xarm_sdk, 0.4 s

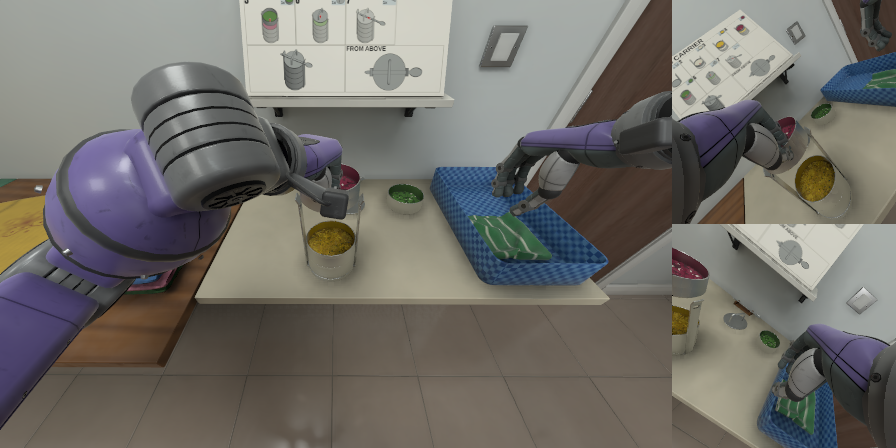R 472 -267 1042, 14 2 -99, 99 9 14, 24, tips 15 27 125, 21 66 125, 4 66 125, -13 67 122. L 485 13 1035, 33 -9 -94, -88 34 -35, 0, tips 17 -41 123, 20 -54 126, 6 -50 123, -11 -51 121. Base. Head 0 42. Camera 191 0 1243, 74 0 -67, 0 -100 0
right.set_servo_cartesian([471.8, -266.8, 1042.3, 171.9, -0.1, 95.5])
right.set_gripper_position(212)
right.move_thumb(15.1, 27.4, 124.6)
right.move_index(20.8, 66.4, 125.4)
right.move_middle(3.8, 66.4, 125.3)
right.move_ring(-12.8, 67.2, 121.7)
left.set_servo_cartesian([485.2, 12.7, 1034.9, -159.8, 1.9, -110.5])
left.set_gripper_position(0)
left.move_thumb(16.9, -41.4, 123.2)
left.move_index(20.5, -54.2, 125.7)
left.move_middle(5.8, -50.0, 123.2)
left.move_ring(-11.4, -50.6, 121.2)
base.move(0.0, 0.0, 0.0)
head.move(0.1, 42.1)

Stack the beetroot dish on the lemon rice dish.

right.set_servo_cartesian([471.7, -266.5, 1042.5, 171.9, -0.1, 95.5])
right.set_gripper_position(216)
right.move_thumb(15.2, 26.8, 124.6)
right.move_index(20.8, 66.7, 125.4)
right.move_middle(3.8, 66.8, 125.2)
left.set_servo_cartesian([483.4, 13.4, 958.9, -161.2, 1.5, -110.5])
left.move_thumb(17.0, -76.5, 103.2)
left.move_index(18.7, -27.5, 111.5)
left.move_middle(5.2, -42.1, 118.5)
left.move_ring(-11.1, -45.3, 118.6)
base.move(0.0, -0.1, 0.0)
